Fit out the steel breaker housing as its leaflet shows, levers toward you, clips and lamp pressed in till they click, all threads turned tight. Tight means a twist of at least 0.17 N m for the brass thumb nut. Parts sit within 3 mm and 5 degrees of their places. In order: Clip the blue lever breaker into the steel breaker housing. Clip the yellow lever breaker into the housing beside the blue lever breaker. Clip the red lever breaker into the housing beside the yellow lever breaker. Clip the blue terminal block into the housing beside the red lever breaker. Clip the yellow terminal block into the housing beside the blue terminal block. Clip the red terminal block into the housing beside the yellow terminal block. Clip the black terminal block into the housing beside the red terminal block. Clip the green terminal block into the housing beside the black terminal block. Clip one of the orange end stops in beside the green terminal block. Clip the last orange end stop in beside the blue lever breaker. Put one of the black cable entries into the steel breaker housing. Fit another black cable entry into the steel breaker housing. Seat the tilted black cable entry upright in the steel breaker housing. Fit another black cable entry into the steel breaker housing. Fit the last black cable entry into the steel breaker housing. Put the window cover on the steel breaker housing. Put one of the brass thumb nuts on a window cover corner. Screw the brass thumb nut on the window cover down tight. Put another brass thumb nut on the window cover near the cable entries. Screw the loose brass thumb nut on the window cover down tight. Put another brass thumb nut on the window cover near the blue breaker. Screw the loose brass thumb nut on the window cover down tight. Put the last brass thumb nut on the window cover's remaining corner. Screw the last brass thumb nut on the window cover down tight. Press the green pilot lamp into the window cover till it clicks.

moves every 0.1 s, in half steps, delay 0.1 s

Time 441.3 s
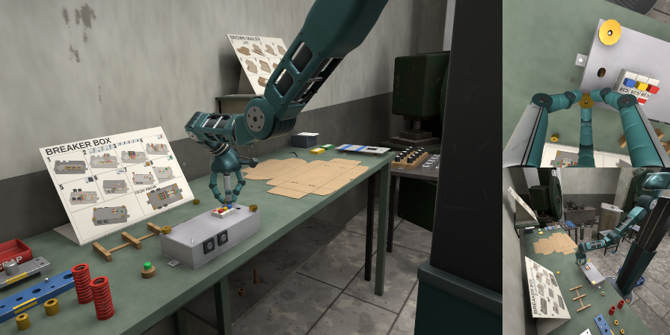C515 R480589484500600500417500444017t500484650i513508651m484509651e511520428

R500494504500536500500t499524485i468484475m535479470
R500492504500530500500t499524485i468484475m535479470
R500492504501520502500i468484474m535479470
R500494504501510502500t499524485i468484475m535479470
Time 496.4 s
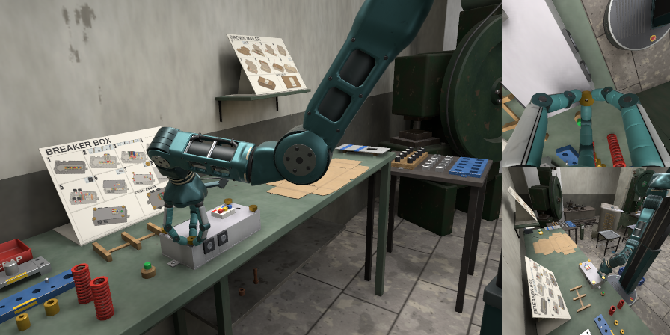C515 R463589425500600500485500401016t500484650i516509651m487508650e523532387

R503498496500534500500t500525484i468478473m527482478
R503498496500524500500i468478473m527482478
R503498496500514500500i468478473m527482478
Ri468478473m527482478
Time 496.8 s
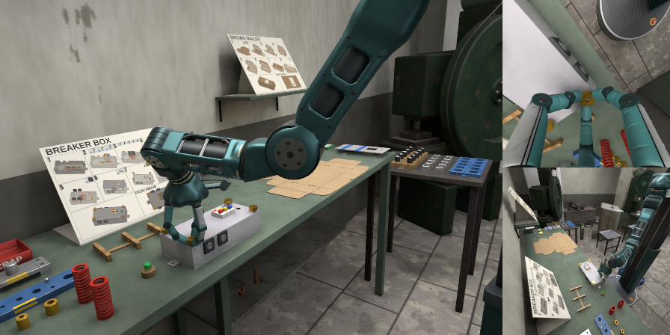C515 R463589425500600500469500405016t500484650i516509651m487508650e520530388

Ri468478473m527482478
Ri468478473m527482478
R502498495500506500500i468478473m527483478
R502498495500512500500i468478472m527483478
R502498495500522500500i468478472m527483478
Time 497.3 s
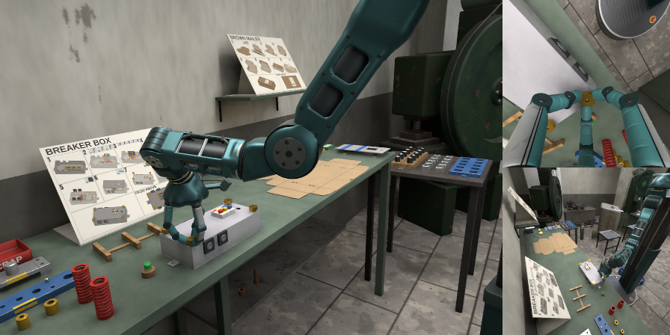C515 R463589425500600500466500406016t500484650i516509651m487508650e520530388

R502498495500534500500i468478472m527483478
R502498495500540500500i468478472m527483478
R502498495500536500500i468478472m527483478
R502498495500528500500i468478472m527483478
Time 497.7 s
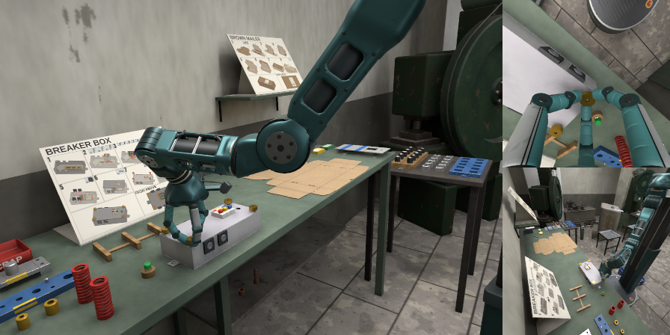C515 R463589425500600501445501416017t500484650i516509651m487508650e516527390

Ri468478472m527483478
Ri467477472m527483478
Ri467477472m527483478
Ri467477472m527483478
R501498497500500500500i467477472m527483479
Ri467477472
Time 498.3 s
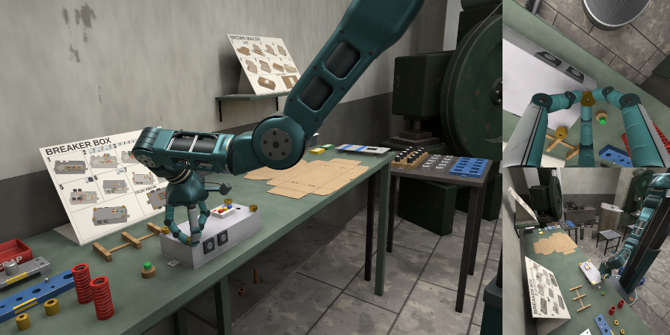C515 R463589425500600501441501419017t500484650i517510651m487508650e515526390

Ri467477472
Rt501523485i467477472
R500500500500500500500t501523485i467477472
Rt501523485i467477472
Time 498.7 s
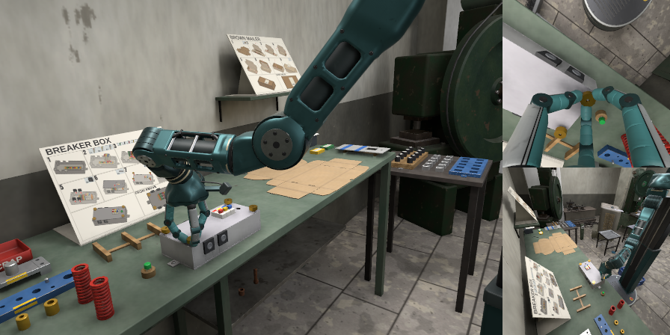C515 R463589425500600501443501418016t500485650i517510651m487508650e515526390

Ri467477472
Rt501523486i467477472
Rt501520488i471480477m524486483
Rt500509496i486490493m511494494
Rt500499500i499500500m500500501
Rt500499500i501500500m499500500
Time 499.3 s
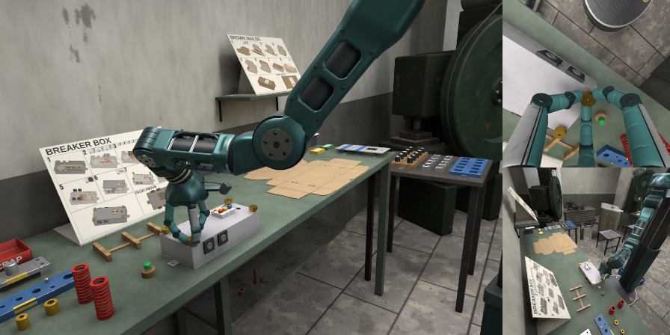C515 R463588425500600501443500418018t500484650i518510652m486508650e515526390

Rt500498500i501500500m499501500
R502500499i501500499m499501499
Rt500498499i501501499m498501499
hold
hold
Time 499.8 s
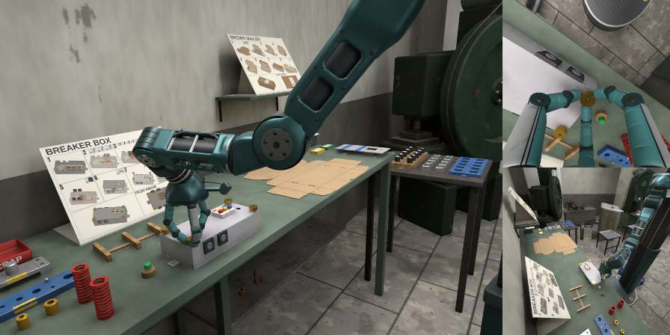C515 R463588425500600501442501418024t500481650i520511651m484509650e516526390

Rt500498501i501500501m498501501
Rt500497502i501501501m497502502
R499498498500502500500t500496502m496502502
R499496494498506501500t500496502m496502502
R499496494498506501500
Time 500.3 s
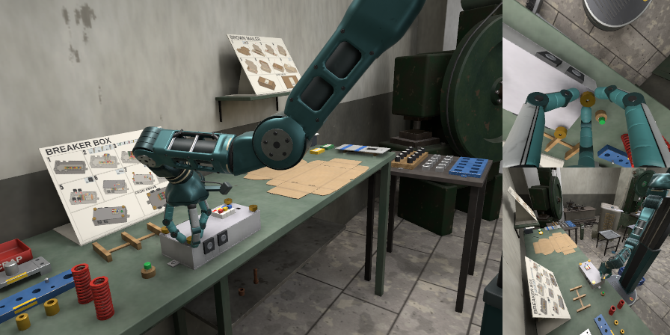C515 R463588425500600501442501419030t500477651i521512652m480511652e515526390

Ri501501501
R500498500
Rt500499500
hold
hold
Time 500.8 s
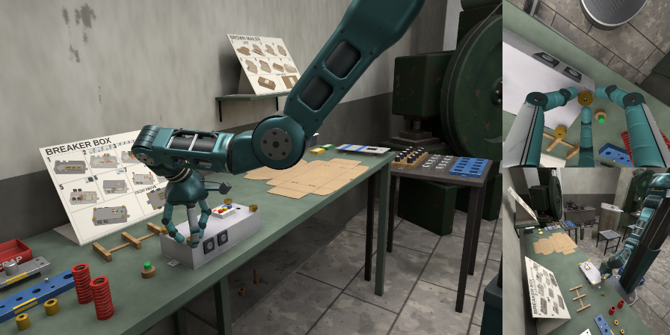C515 R463588424500600500440500420034t500475652i522513653m479512652e515526390

hold
hold
R502502499
hold
hold
R501500502
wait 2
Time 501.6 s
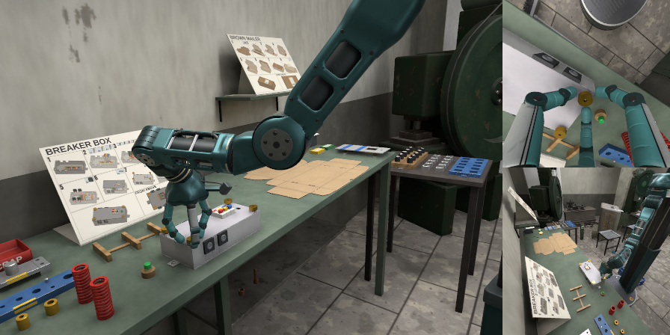C515 R463588424500600500440500420034t500475652i522513653m479512652e515526390

R500486500
R500468500
R491456500501492502500
R483452502502480504500t500501500i498499500m502499500
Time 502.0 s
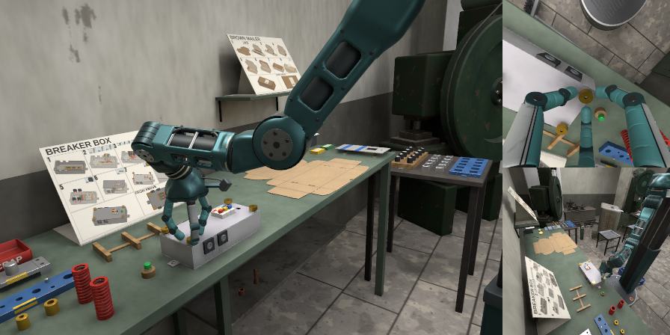C515 R463584425500600500440500420034t500475652i522513653m479512653e516526390

R475466499501464502500t500502500i496498499m503498499
R470490495498450501500t500509497i488493495m512493495
R470510488497444499500t500502500i499499500m501499500
R470520484499440498500t500506498i492495497m507496497
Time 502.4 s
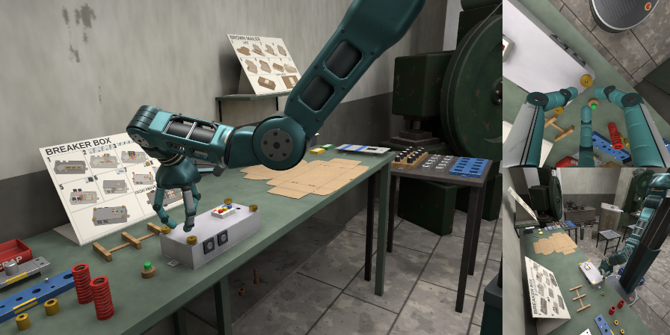C515 R458579424498600499465499406021t500480651i515509651m485509650e515527389

R468518485500438500500t500497501i505503502m495503502
R466514486500438500500t500498501m496502502
R465508488500438500500
R464506491500438500500
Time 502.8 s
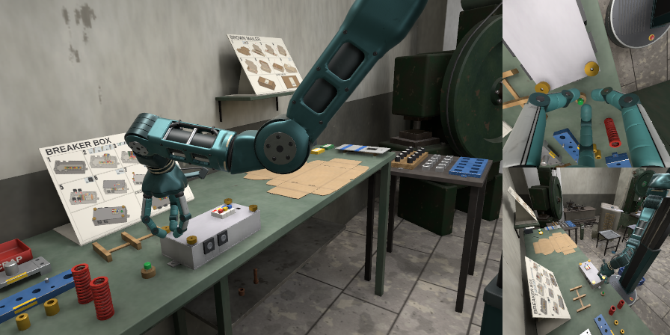C515 R451582421500600499510499400025t500478652i518510652m482510652e516527387

R465506493501440502500
R465510493501440502500
R470512493501444502500
R473512496501448502500
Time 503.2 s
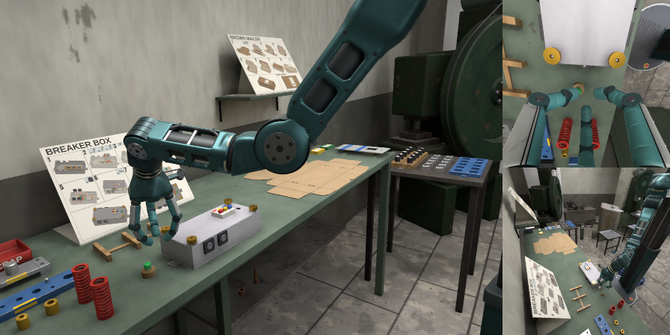C515 R443584419501600499552499414028t500478652i519511652m481511653e516527387

R479510495501456502500
R482506496501464502500
R487504496501474502500
R490502498500482500500
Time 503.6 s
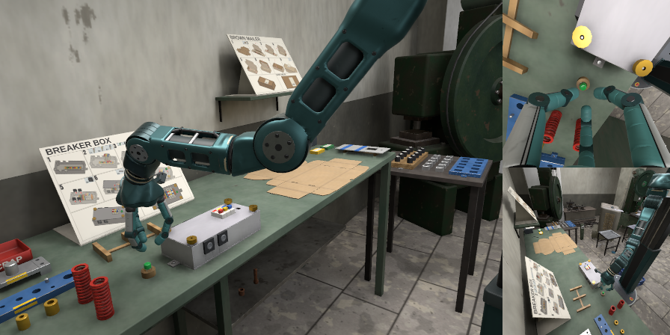C515 R439586418500600500575500434028t500478652i519511652m481511653e515527388

R496502497500490500500
hold
R500500500
hold
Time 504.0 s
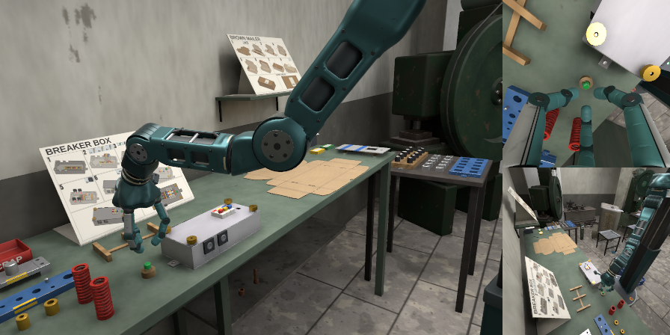C515 R438586418500600501579501438028t500478652i519511652m481511653e515527388

hold
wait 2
R502522499
R502544499499500498500
R502554499
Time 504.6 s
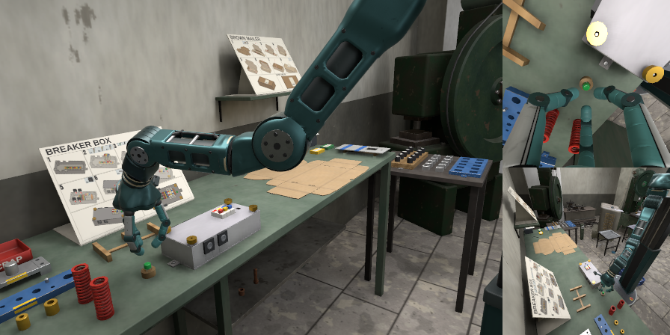C515 R438590418500600500579500438028t500478652i519511652m481511653e515526389

R498548501
R500540500
R500528500
hold
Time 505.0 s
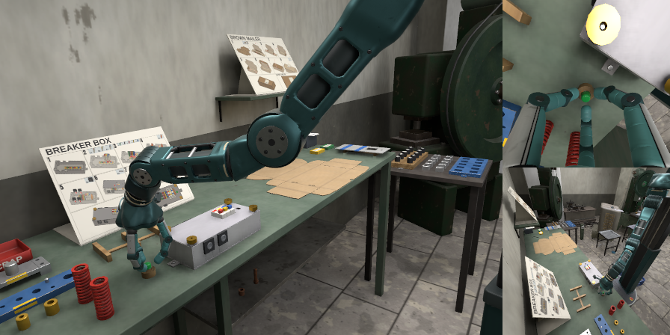C515 R438599418501600500579500438028t500478652i519511652m481511653e513525389

R500504500
hold
Rt500502500i498499500m503498500
Rt500505500i496498500m505497500
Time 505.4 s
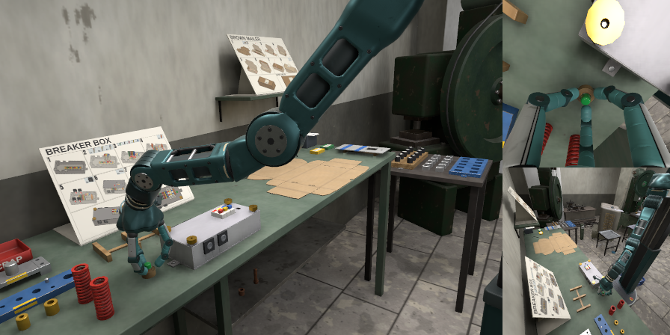C515 R438600418500600500579500438027t500478652i519511652m481511653e513525389

hold
Rt500505500i496498500m505497500
Rt500505500i496498500m505497500
Ri496498500m505497500
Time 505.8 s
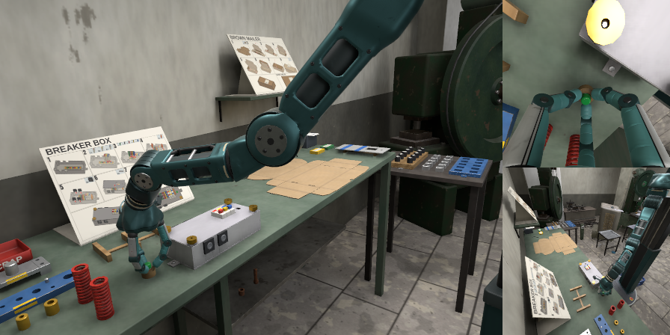C515 R438600418500600500579500438015t500484652i515509652m487507653e513525389

Ri496498500m501499499
Rt500499500i496498500
Rt500504498i496498498m506496497
Rt500511495i489494493m515491492
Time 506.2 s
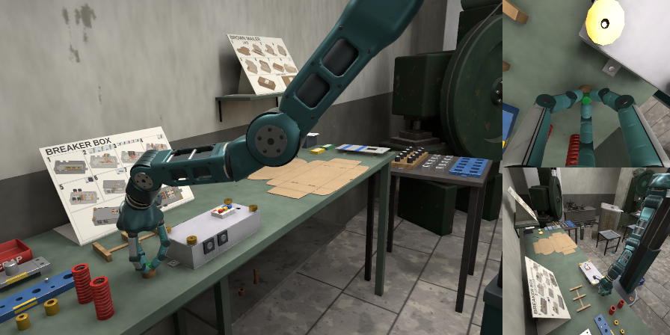C515 R438599418500600500579500438013t500485653i512507653m488507653e513525389

Rt500514493i486492491m518489490
hold
Rm516490491
hold
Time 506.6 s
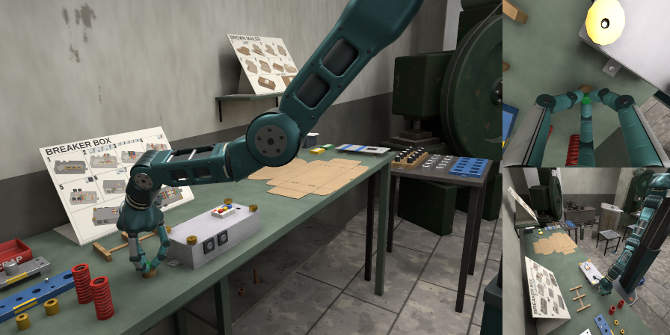C515 R438600418500600500579500438010t500486652i512507652m489506653e513525389

hold
R500490500
R500480500
R500472500
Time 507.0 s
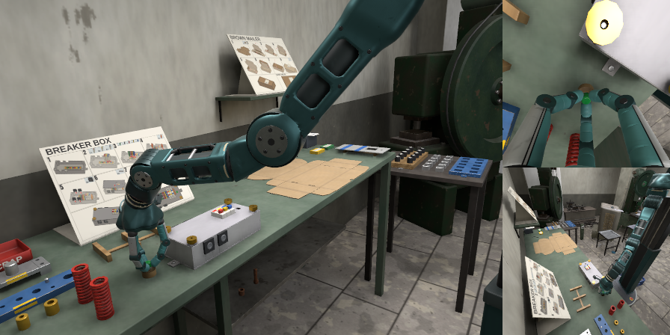C515 R438598418500600500579500438010t500486652i512507652m489506653e513525389

R500470500
R500472500
R500478500
R500488500
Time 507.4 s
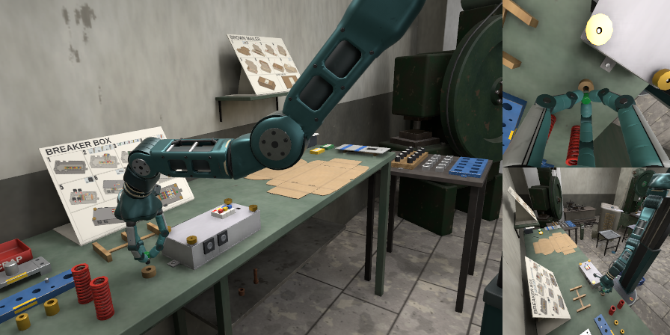C515 R438592418500600500579500438010t500486652i512507652m489506653e515526389

hold
hold
R502482504500502500500
R505462511499504498500
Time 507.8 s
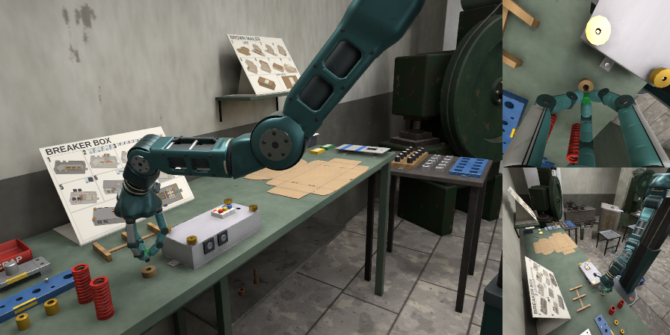C515 R438590418500600500578500438010t500486652i512507652m489506653e515526389

R520450526498514496500i487492492m515490490
R536448545498524496500i487492492m515490490
R554456562496534496500i487492492m515490490
R566468574495542494500t500514493i485491490m517488489
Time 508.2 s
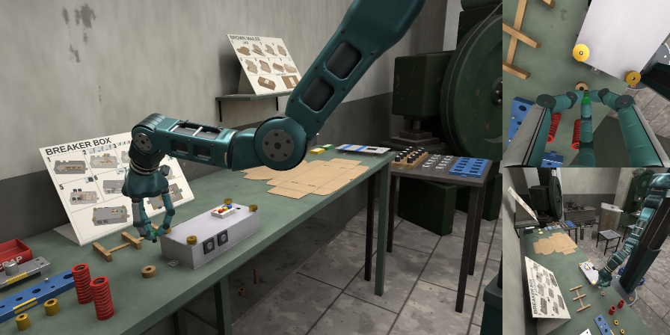C515 R445580426502600498568497426010t500486652i512507652m489506653e517527392

R571476579497546495500t500516492i483489489m519487487
R572480580498548496500t500517491i481488487m521486485
R570484581498550496500m521486485
R568484582501550497500t500515492i484490490m518488488
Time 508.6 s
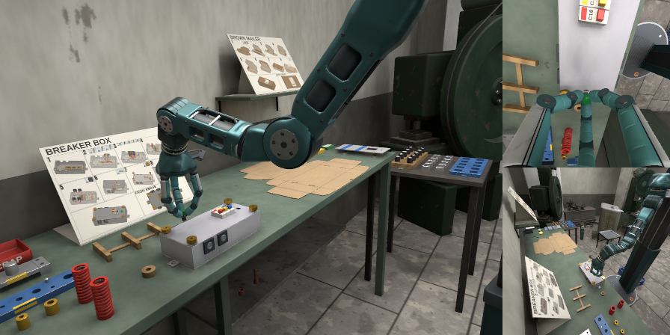C515 R460576443503600494538493408009t500486652i511507652m490506653e521528398

R566484583504548498500t500516491i482489488m520487486
R566486583504548500500t500512494i487492492m515489490
R567488580507548501500t500513493i486491491m516489489
R568492578507550501500t500512494i487492492m515489490
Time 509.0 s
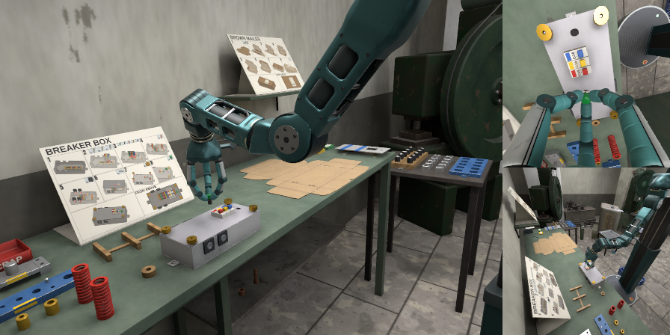C515 R474573460501600496504496400010t500486652i511507652m489506653e525527405

R564498569505548502500i487492492m515489490
R555508555504544500500i487492492m515489490
R542518539504538498500i487492492m515489490
R529522526502532499500i487492492m515489490
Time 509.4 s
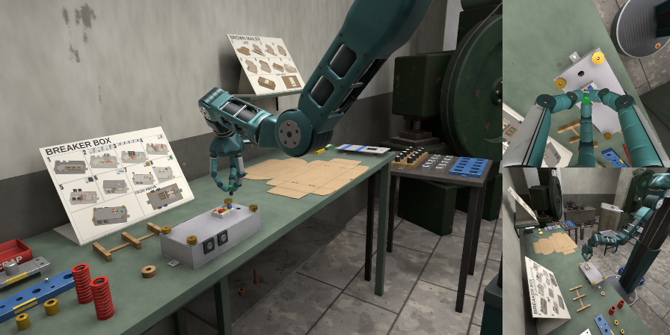C515 R486574473500600499471499404010t500486652i511507652m489506653e527526411

R514522515502522499500i487491492m515489490
R506518508502514499500i487491492m515489490
R504510503500508500500i487491492m515489490
Ri487491492m514489490
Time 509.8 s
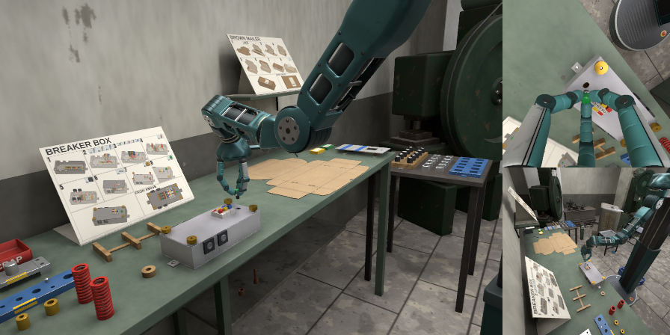C515 R488578475500600500460500408010t500486652i511507652m489506653e527525412

Ri487491492m514489490
Ri487491492m514489490
Ri487491492m514488491
Ri488491492m514488491
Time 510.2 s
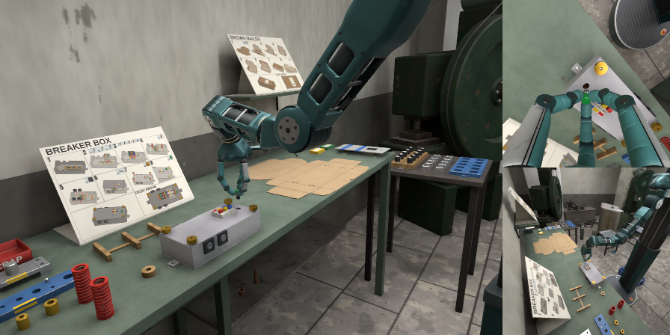C515 R488578475500600499459499409010t500486652i511507652m489506653e527525412

Ri488491492m514488491
Ri488491492m514488490
Ri488491492m514488490
Ri488491492m514488490
R500504500i488491492m514488491
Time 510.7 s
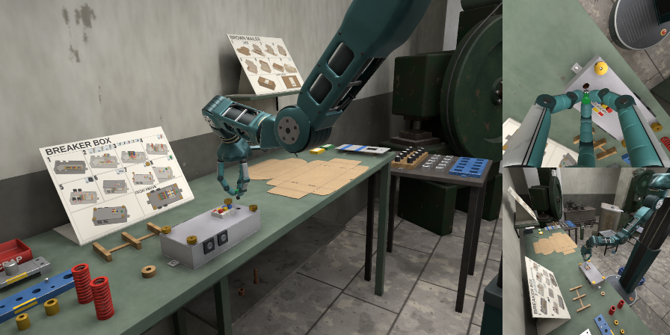C515 R488578475500600499460499409010t500486652i511507652m489506653e527525412

R499516498502500499500i488491492m514488491
R498528496i488491492m514488491
R498532496i488491492m514488490
R499528498500498500500i488491492m514488490
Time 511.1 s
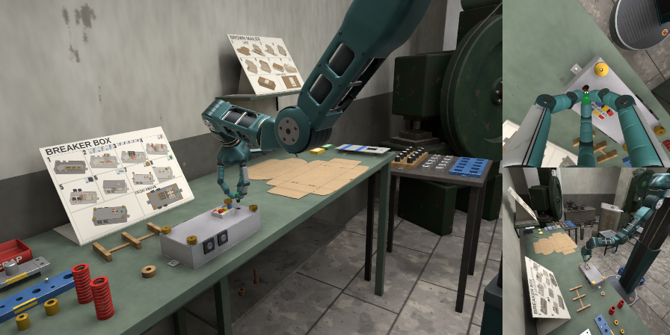C515 R488582474500600500460500409010t500486652i511507652m489506653e527525412

R500522500i488491492m514488490
R500516500i488491493m514488491
R500508500i488491493m514488491
Ri488491493m514488491
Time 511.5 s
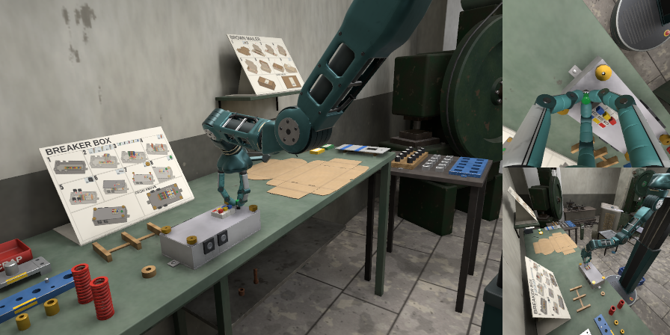C515 R488586474501600500460500408010t500486652i512507652m489506653e527525412

Ri488491492m514488491
R500500500i487491492m514488491
Ri488491492m514488491
Ri488491492m514487490
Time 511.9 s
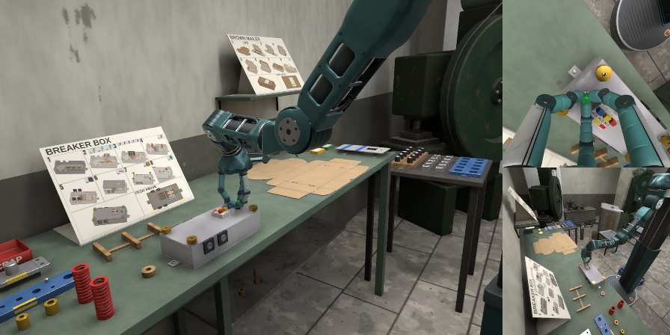C515 R488587474500600500460500408010t500486652i512507652m489506653e527525411

Ri488491492m514487490
R500504500i488491492m514487490
R500506500i488491492m514487490
R500508500i488491492m514487490
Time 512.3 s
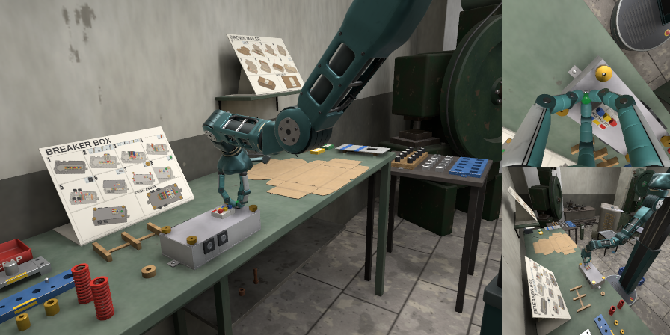C515 R488587474500600500460500408010t500486652i511507652m489506653e527525412

R500510500t499513493i488491492m514487490
R500510500i488491492m514487490
R500510500t499514493i487490492m515487490
R501514497t499515492i485489490m516485488
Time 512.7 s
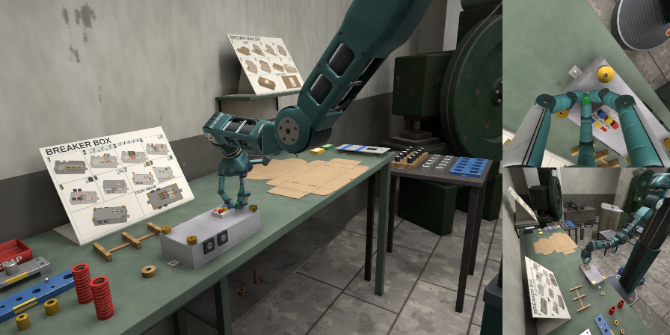C515 R488588475500600500460500408010t500486652i512507651m489506652e527525412

R501516497t499517491i483488488m518484486
R501518497i482487488m519484486
Ri482487488m519484486
Ri482488488m519484486
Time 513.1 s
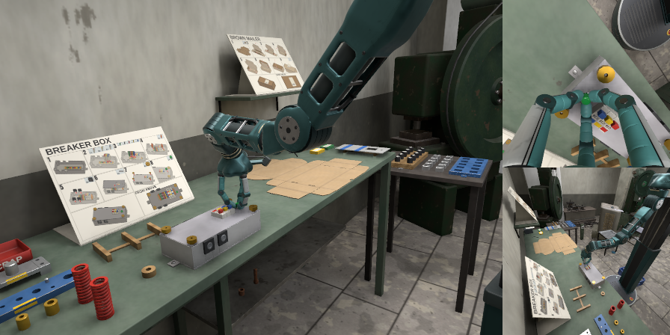C515 R488588475500600501460501408009t500486652i511507651m490506652e527525412

Ri482488488m519484486
Ri482488488m519484486
Ri482487488m519484486
Ri482488488m519484486
R504520496i483488488m519484486
R506524495i483488488m519484486
R507528492i483488488m519484486
R509530491i481489488m522487485
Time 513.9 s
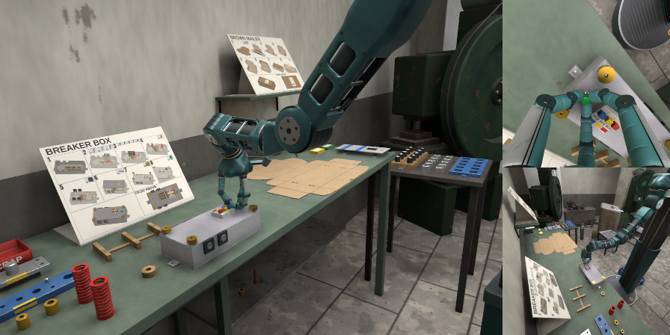C515 R488589475499600501460501408009t500486652i511506651m490506652e527525412

R509530491
hold
hold
R507520492
R504512496
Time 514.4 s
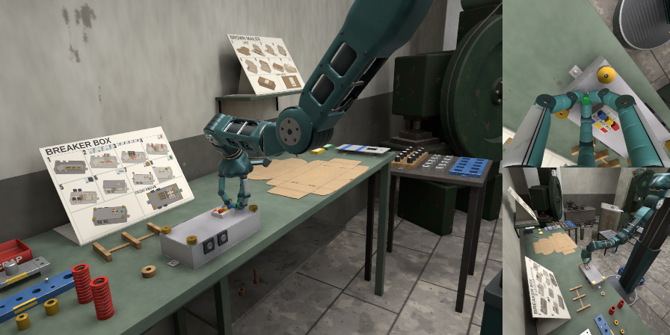C515 R488589475499600502460501408009t500486652i511506651m490506652e527526411

R503504496
R503500496t500513494i485491492m517490490
R501498497t500504498i495497497m506497497
Rt500499500i500500499m499500500
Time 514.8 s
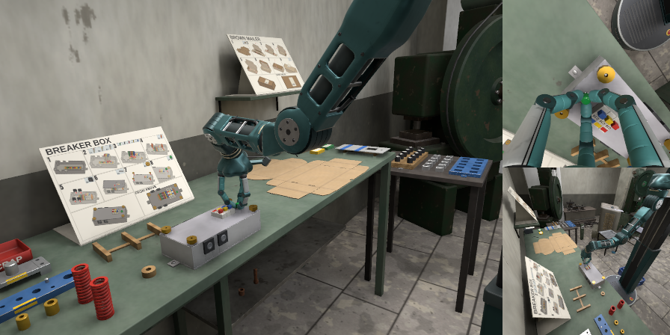C515 R488588475500600500460500408010t500486652i511507652m489506652e527525412

Rt500499500i501500500
Rt500499499i501501499m499501499
Rt500498499i502501499m499501499
Rt500497499i503502499m497502499
Rt500497500i502501500
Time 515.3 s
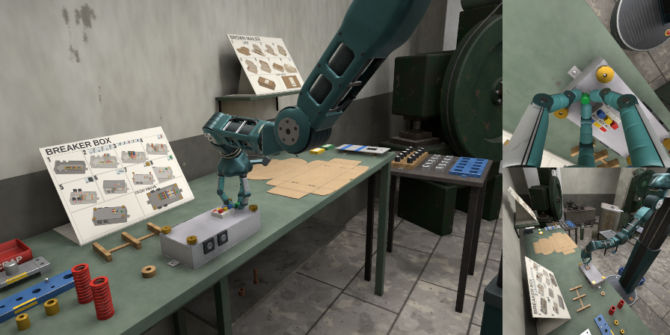C515 R488588474500600500460500408016t500482652i514508650m487508652e527525412

R500498500m497502500
R500482500i502501501m497502500
R500464500m498501501
R500444500i502501502
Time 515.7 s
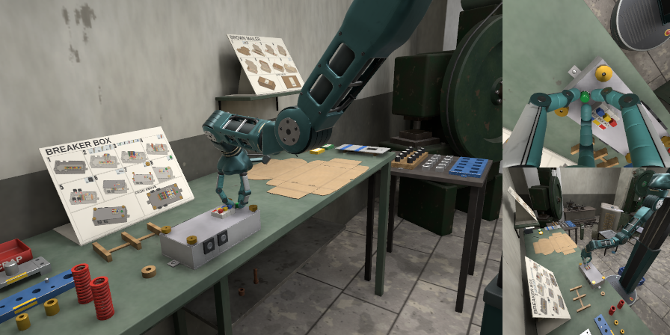C515 R488584474500600500460500408022t500480652i516509651m483510652e527526411

R500432500
R500426500
R500428500
R500438500
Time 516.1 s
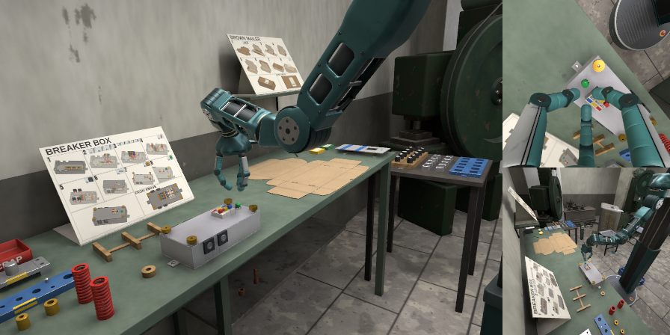C515 R488570474500600500460500408023t500480652i517510653m483510653e526525412

R500450500
R500464500
R500474500
hold
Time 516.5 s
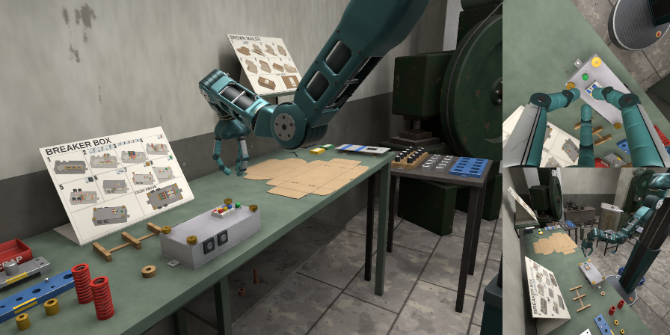C515 R488561474500600500460500408023t500480652i517510653m483510653e525523413

R500496500
hold
hold
hold
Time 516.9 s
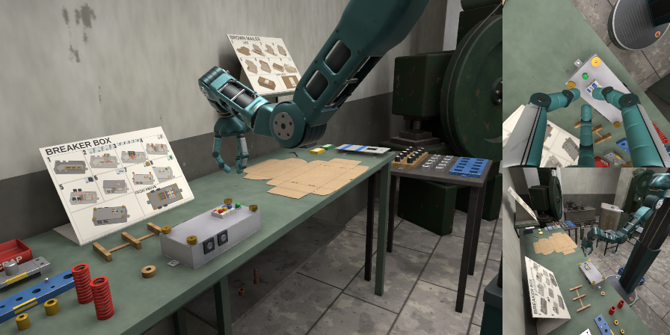C515 R488561474500600500460500408023t500480652i517510653m483510653e525523414

hold
hold
hold
hold
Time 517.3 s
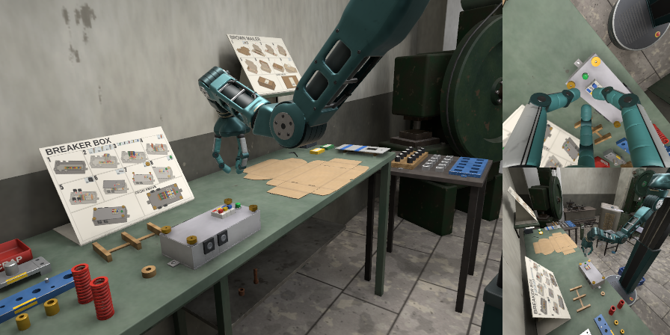C515 R488561474500600500460500408023t500480652i517510653m483510653e525523414

done
